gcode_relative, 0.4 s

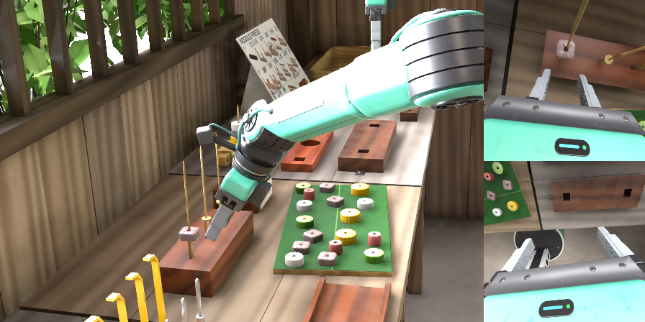R 471 -381 310, 0 0 -100, 0 -100 0, 110. L 736 237 112, 49 -6 -87, -12 -99 0, 47. Camera 476 1330 608, 18 -93 -32, -98 -17 -6

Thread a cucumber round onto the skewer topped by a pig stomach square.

T1 G91 G1 X-0.3 Y-0.1 Z0.1
T2 G91 G1 X-90.8 Y-27.3 Z-9.5
